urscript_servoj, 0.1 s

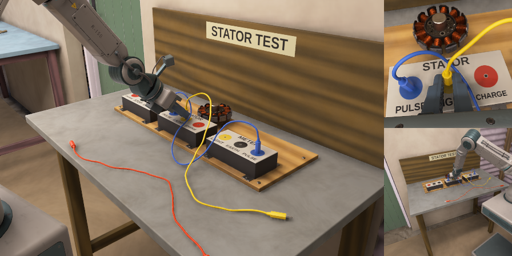R joints -38 52 -31 105 33 -10 9, 699 76 78, 68 -22 -70, -31 -95 1, 11. Torso joints 565. Base. Camera -66 -541 491, 72 55 -43, 60 -80 -2
servoj([-0.6630, 0.9155, -0.5447, 1.8281, 0.5844, -0.1791, 0.1507])
rq_move(229)
set_torso([0.565])
set_base([0.000, 0.000, 0.0000])

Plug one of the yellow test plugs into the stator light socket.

servoj([-0.6661, 0.9148, -0.5464, 1.8298, 0.5858, -0.1794, 0.1511])
rq_move(191)
set_base([0.000, 0.000, 0.0003])
